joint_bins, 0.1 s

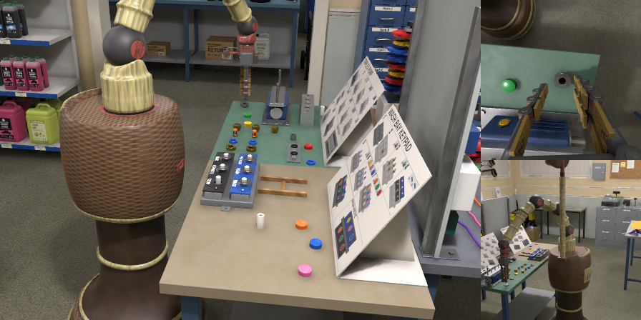R joints -67 26 33 80 0 40 51, 273 568 884, 0 0 -100, -27 96 0, 47. Torso joints 243. Base. Camera 736 -1306 1498, -22 87 -43, 97 26 2

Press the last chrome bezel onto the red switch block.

128 130 129 127 128 126 128 90 128 128 128 128
